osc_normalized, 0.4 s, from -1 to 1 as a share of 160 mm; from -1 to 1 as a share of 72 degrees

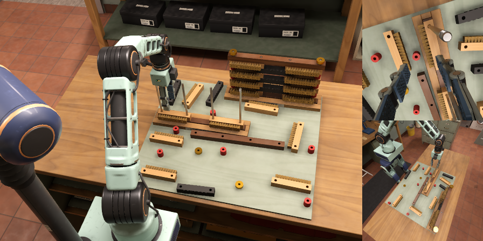R 582 80 995, 0 -1 -100, 100 -1 0, 52. Base. Camera -403 -382 2131, 60 26 -76, 27 -96 -11

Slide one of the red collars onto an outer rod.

[-0.567, 0.056, -0.249, -0.140, 0.026, -0.277, 0.44, 0.000, 0.000, 0.000]
